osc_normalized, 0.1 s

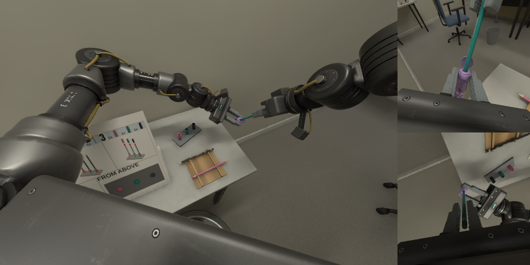R 500 -100 228, 41 42 -81, -57 81 13, 15. L 548 -50 135, 0 -89 -46, -92 18 -35, 23. Base. Head 14 52. Camera 124 19 549, 60 15 -78, 25 -97 0

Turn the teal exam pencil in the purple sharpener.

[-0.010, -0.009, 0.023, -0.081, -0.078, 0.167, 0.72, 0.000, 0.000, 0.000, 0.000, 0.000, 0.000, 1.00, 0.000, 0.000, 0.000, 0.000, 0.000]
